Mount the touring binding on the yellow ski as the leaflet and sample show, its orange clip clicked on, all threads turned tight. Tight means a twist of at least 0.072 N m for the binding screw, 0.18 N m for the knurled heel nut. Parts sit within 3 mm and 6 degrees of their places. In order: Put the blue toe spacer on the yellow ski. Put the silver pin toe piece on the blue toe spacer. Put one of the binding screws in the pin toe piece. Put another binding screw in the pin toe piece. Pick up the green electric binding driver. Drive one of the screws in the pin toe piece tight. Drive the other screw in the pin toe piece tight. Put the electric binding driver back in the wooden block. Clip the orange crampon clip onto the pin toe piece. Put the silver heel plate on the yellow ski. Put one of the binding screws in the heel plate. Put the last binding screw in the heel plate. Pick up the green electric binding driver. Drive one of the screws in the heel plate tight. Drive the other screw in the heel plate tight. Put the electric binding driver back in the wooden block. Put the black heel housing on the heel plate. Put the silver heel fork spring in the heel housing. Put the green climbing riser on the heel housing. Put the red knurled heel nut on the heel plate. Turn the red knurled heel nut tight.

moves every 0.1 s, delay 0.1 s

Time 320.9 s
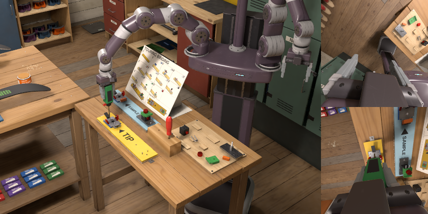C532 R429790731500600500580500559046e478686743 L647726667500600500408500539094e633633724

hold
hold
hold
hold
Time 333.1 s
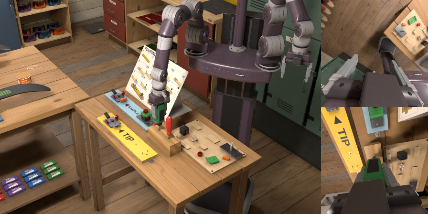C532 R497794691500600500581500559046e513672714 L646726666500600500408500539094e633633724

hold
R501498501
R501499501500500500516
hold
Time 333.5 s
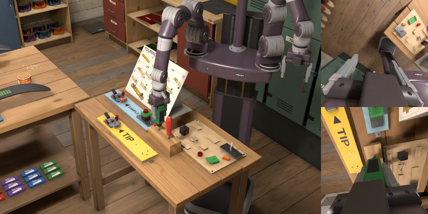C532 R497795691500600500581501559047e513673714 L646726666500600500408500539094e633633724

hold
hold
hold
hold
R500491501
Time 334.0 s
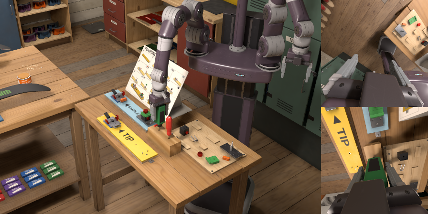C532 R497795691500600500581500559062e513673714 L646726666500600500408500539094e633633724

R500481501
R500472500
R501468501
R501463501
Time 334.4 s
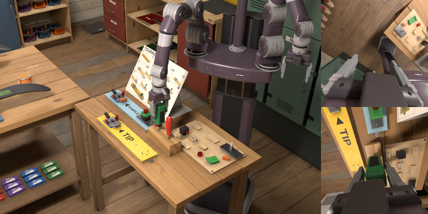C532 R497788691500600500581501559062e515668716 L646726666500600500408500539094e633633724

R502462501
R506465498
R512470495
R524481489501499500500
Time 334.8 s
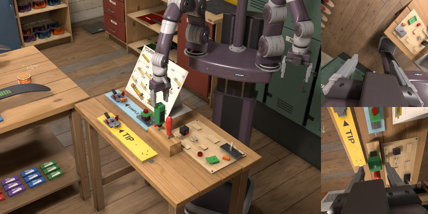C532 R498773690499600499581501559062e520658723 L646726667500600500408500539094e633633724

R535492483500498500500
R543504480500497499500
R546512479500496499462
R545517478500495499500
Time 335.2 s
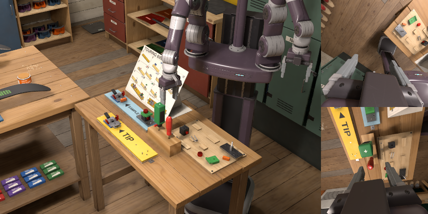C532 R511769684499600500580501561062e528655721 L647726667500600500408500539094e633633724

R544520479500494499500
R544522479499493499500
R544524480499492500500
R543526480499491500500
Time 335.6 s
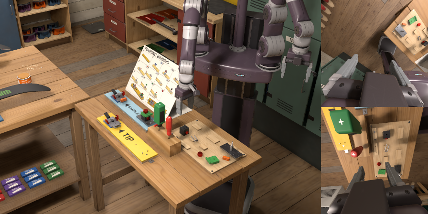C532 R530777674499600500574500567061e537661712 L647726666500600500408500539094e633633724

R542527481499490499500
R541529481499488499500
R540530482499487499500
R540531482499487499500
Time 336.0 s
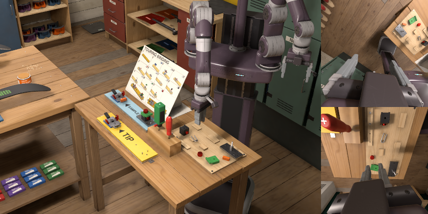C532 R547788666499600500564500577024e547671703 L647726666500600500408500539094e633633724

R540531482499488499500
R539532483499490499500
R538533484499492499500
R536535485499494499500
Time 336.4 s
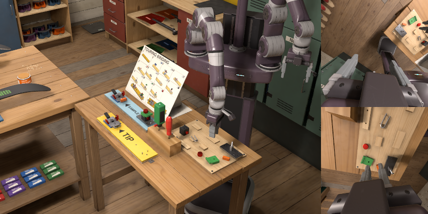C532 R564801658499600500550500587024e558685695 L647726666500600500408500539094e633633724

R532537486499495499500
R523537490
R514534495
R506523498
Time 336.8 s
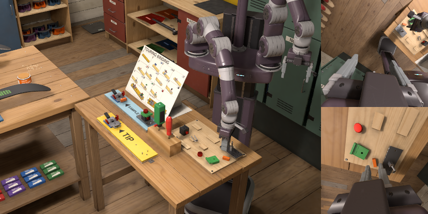C532 R577816652499600501544500590024e566702691 L647726666500600500408500539094e633633724

R501512500
hold
hold
R500500501
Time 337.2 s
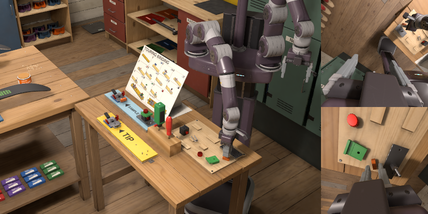C532 R578823651500600500544500590024e567708690 L647726666500600500408500539094e633633724

hold
hold
hold
hold
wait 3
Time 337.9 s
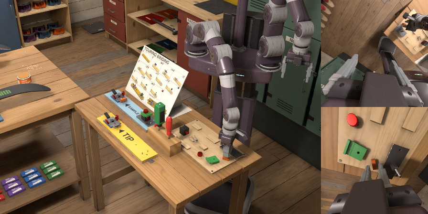C532 R579823651500600500544500590024e567708690 L647726666500600500408500539094e633633724

R498499501
hold
R499499502
hold
hold
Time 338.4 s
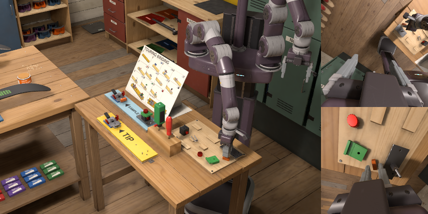C532 R578823651500600500544500590024e567708690 L647726666500600500408500539094e633633724

hold
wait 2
R499505500500501500496
R499512499
R499514499500501500500
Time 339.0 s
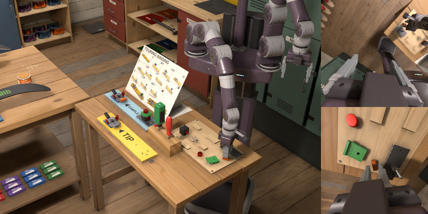C532 R578824651500600500545500589020e567709690 L647726666500600500408500539094e633633724

R499513501
R500508501
R500503501
hold
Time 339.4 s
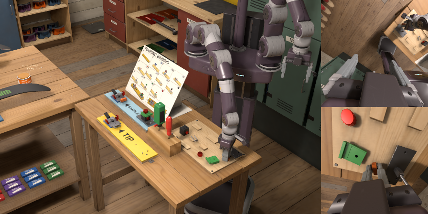C532 R578829651500600500545500589020e567715689 L647726666500600500408500539094e633633724

hold
R500499501500500500480
hold
hold
hold
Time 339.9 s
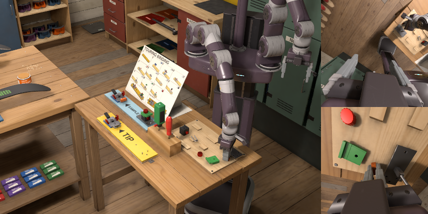C532 R578829651500600500545500589012e567715690 L647726666500600500408500539094e633633724

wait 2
R499483501
R498468503
R493467509500498500500
R485475517500496500500
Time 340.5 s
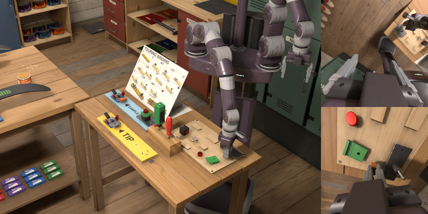C532 R578823651500600499545501589012e567708690 L647726666500600500408500539094e633633724

R476477526500493500500
R468476533501491500500
R464477537501490500500
R463478537501489501500
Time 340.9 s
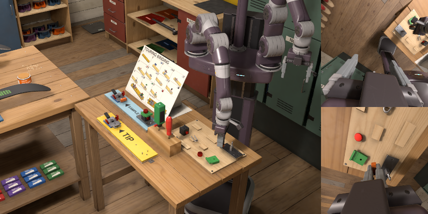C532 R569813660500600499537501593012e562694693 L647726666500600500408500539094e633633724

R463479537501489501500
R463479537501489501500
R462480537501489500500
R460481537501489500500
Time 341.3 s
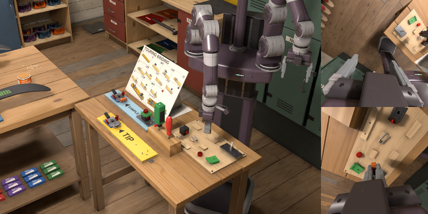C532 R554804675500600499522501598012e552681700 L647726666500600500408500539094e633633723

R459482536501489501500
R459482535500489501500
R459484535501488501500
R458485534501488501500
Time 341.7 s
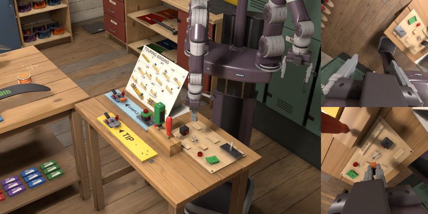C532 R538796690500600499506501600012e540671707 L647726666500600500408500539094e633633724

R456486532501488500500e467487524
R454487530501488500500e468488526
R452490529501488501500e468492526
R451493527500488501500e468495523
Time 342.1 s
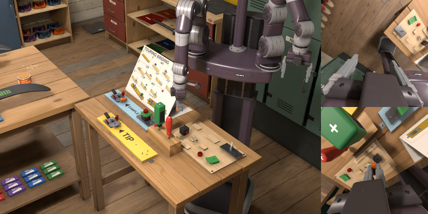C532 R520791702501600499488501599012e526665717 L647726666500600500408500539094e633633724

R449497523500488501500
R447499519501488501500
R446503516501488501500
R446507512501488501500
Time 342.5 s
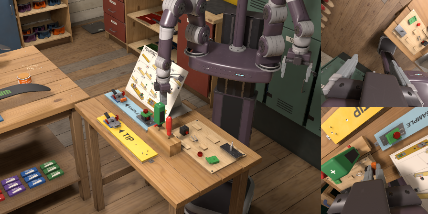C532 R499789712501600499471501596012e512665726 L647726667500600500408500539094e633633724

R446512508500489501500
R446515504500489501500
R448518501500490501500
R449520499500491502500
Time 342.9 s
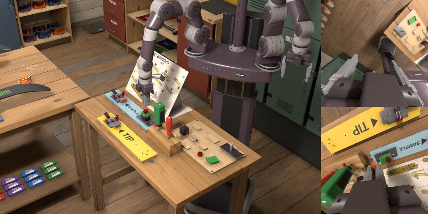C532 R477794716501600499456501590012e499672730 L646726667500600500408500539094e633633724

R449523498500492502500
R451526497500493501500
R454529497500494501500
R457532498500495501500
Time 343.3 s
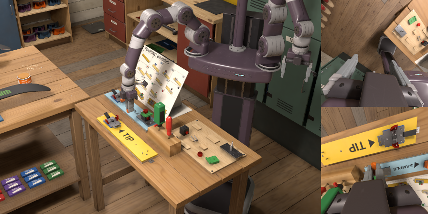C532 R456803715501600500446501584012e487685731 L646726667500600500408500539094e633633724

R466532499500496502500
R478530499
R489521500
R496511500
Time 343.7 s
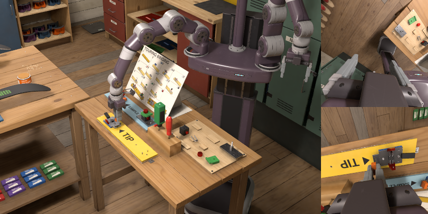C532 R442817714501600500441500581012e479703731 L646726667500600500408500539094e633633724

hold
hold
hold
hold
